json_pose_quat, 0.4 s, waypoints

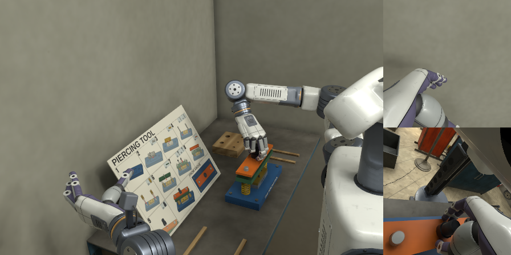R 316 -493 956, 1 1 -100, -65 76 0, 38, tips 15 20 125, 24 72 125, 6 73 125, -10 40 66, -22 39 60. L 587 46 1196, 28 -95 13, -96 -28 2, 96, tips 15 12 123, 21 -106 124, 4 -106 125, -13 -107 122, -28 -104 102. Base. Camera 218 643 1632, 24 -86 -45, -97 -24 -6
{"right": {"position": [0.316, -0.493, 0.956], "rotation": [0.005, -0.345, 0.939, 0.004], "gripper": 0.038, "thumb": [0.015, 0.020, 0.125], "index": [0.024, 0.072, 0.125], "middle": [0.006, 0.073, 0.125], "ring": [-0.010, 0.040, 0.066], "little": [-0.022, 0.039, 0.060]}, "left": {"position": [0.587, 0.046, 1.196], "rotation": [0.457, 0.532, -0.389, 0.597], "gripper": 0.096, "thumb": [0.015, 0.012, 0.123], "index": [0.021, -0.106, 0.124], "middle": [0.004, -0.106, 0.125], "ring": [-0.013, -0.107, 0.122], "little": [-0.028, -0.104, 0.102]}, "base": [0.000, 0.000, 0.000]}

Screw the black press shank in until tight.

{"right": {"position": [0.315, -0.494, 0.955], "rotation": [0.001, -0.388, 0.922, 0.001], "gripper": 0.037, "index": [0.024, 0.073, 0.125], "middle": [0.006, 0.074, 0.125], "little": [-0.021, 0.039, 0.060]}, "left": {"position": [0.586, 0.046, 1.196]}}
